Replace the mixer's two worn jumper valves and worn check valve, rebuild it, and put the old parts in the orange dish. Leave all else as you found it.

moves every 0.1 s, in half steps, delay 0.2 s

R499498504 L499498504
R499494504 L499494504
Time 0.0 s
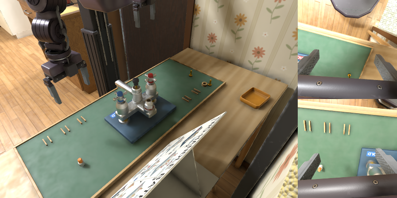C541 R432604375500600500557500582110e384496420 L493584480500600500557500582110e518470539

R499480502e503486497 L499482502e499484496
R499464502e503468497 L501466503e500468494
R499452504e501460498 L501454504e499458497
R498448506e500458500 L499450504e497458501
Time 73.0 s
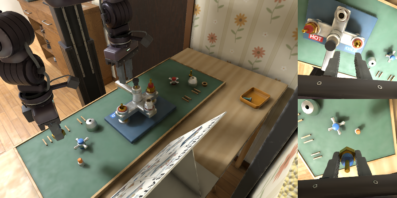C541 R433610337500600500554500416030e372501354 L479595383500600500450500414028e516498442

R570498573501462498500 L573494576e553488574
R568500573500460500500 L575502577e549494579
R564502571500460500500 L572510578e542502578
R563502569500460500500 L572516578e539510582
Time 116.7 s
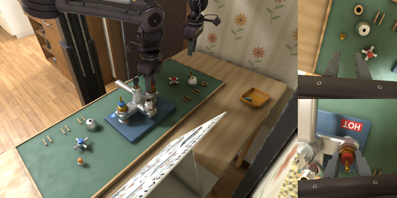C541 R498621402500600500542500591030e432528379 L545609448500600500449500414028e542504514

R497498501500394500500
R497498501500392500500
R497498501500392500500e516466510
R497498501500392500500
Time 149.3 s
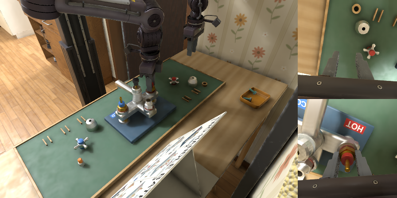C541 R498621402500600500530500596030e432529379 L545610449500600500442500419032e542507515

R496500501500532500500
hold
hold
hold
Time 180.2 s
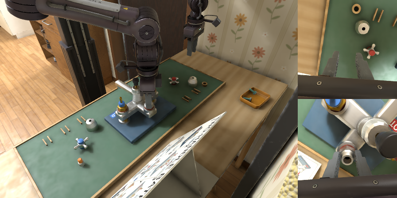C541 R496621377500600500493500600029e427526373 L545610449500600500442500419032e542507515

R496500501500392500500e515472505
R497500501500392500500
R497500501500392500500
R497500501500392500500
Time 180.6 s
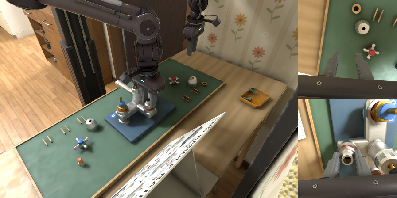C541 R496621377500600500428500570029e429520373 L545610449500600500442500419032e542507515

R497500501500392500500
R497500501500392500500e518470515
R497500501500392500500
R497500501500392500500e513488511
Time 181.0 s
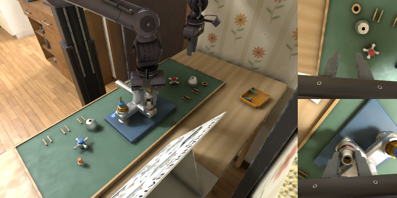C541 R496621377500600500400500493029e431514374 L545610449500600500442500419032e542507515

R497500501500392500500e504504506
R497500501500394500500e505508504
R497500501500392500500e507508505
R497500501500392500500e504504506
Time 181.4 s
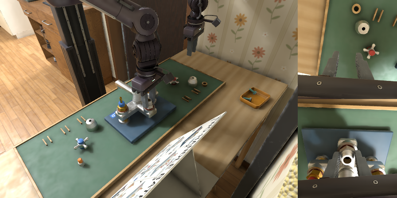C541 R496621377500600500447500415029e433510375 L545610449500600500442500419032e542507515

R497500501500392500500e504504506
R497500501500392500500e504504506
R497500501500392500500e507506505
R497500501500396500513e504504506
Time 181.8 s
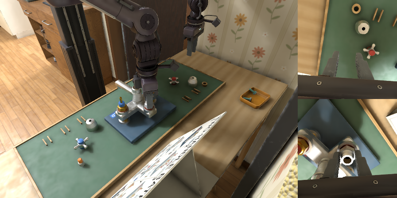C541 R496621377500600500527500404029e433510375 L545610449500600500442500419032e542507515

R497500501500416500500e505506504
R497500501500438500500
R497500501500466500500
Re505510504
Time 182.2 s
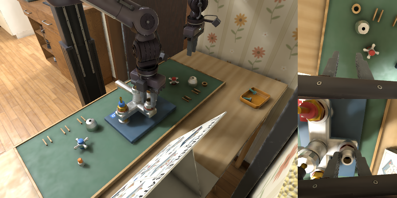C541 R496621377500600500586500448029e433509375 L545610449500600500442500419032e542507515

hold
hold
hold
hold
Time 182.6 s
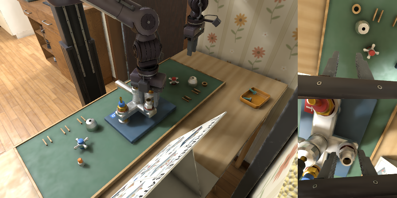C541 R496621377500600500592500462042e433510376 L545610449500600500442500418032e542507515

hold
R497498501500546500500
R497500501500592500500
R494500500500606500500
R494498500501608498500
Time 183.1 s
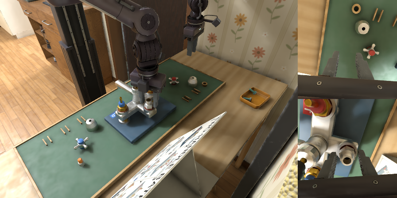C541 R496621377500600500586500449042e432511375 L545610449500600500442500419032e542507515

R496498501501608498500
R498500499500608500500
R497500501500608500500
R497498501500608500500
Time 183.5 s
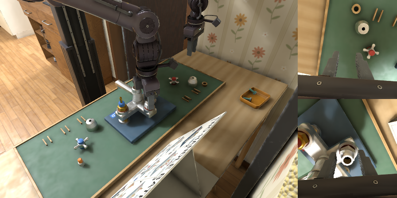C541 R496621377500600500530500405042e429518373 L545610449500600500442500419032e542507515

R496498501500606500500
R496498501500608500500
R496498501500608500500
R497500501500606500500
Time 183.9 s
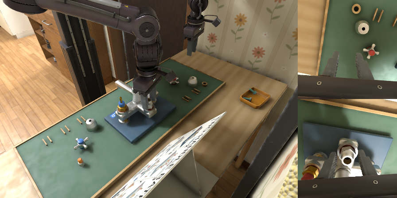C541 R496621377500600500441500419042e427524373 L545610449500600500442500419032e542507515

R497500501499608502500
R496498501499608502500e506510508
R497498501500608500500e503502503
R497498501498608499500e505498504
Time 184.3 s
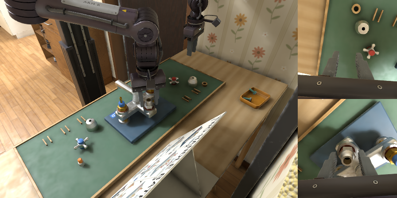C541 R496621377500600500402500479042e426530374 L545610449500600500442500419032e542507515

R496498501500608500500e505500504
R496498501500608500500e504502506
R496498501500608500500e507500505
R497498501500608500500e506502506
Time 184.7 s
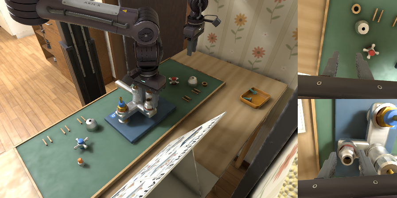C541 R496621377500600500426500567042e426530374 L545610449500600500442500419032e542507515

R497498501500608500500e506502506
R497498501500608500500e504500506
R496498501500608500500e505498504
R495500502500604500460e505500504
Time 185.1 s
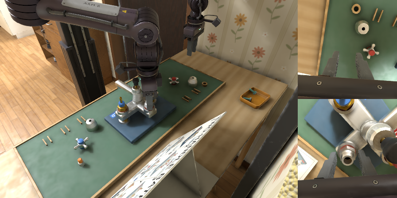C541 R496621377500600500500500600042e426530374 L545610449500600500442500419032e542507515

R497498501500586500460
R497498501500562500460
R496498501500532500500
R496498501498510499500
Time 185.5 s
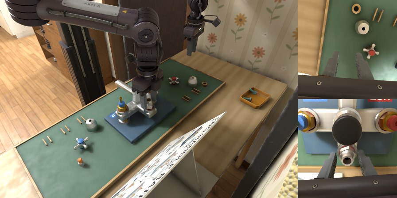C541 R496621377500600500569500572042e426531374 L545610449500600500442500419032e542507515

R496498501500502500466
hold
hold
hold
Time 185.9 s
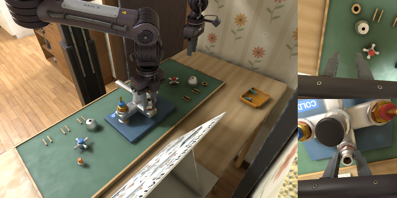C541 R496621377499600500579500561030e425532374 L545610449500600500442500419032e542507515

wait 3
R495500502
hold
hold
R495500502501454498500
R495500502501406498500
R495500502500392500500e513474500
R495500502500392500500
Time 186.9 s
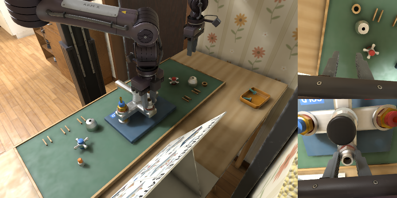C541 R496621377500600500562500578029e425531374 L545610449500600500442500419032e542507515

R495500502500392500500
R495500502500390500500
R495500502500390500500
R495500502500392500500e517472506
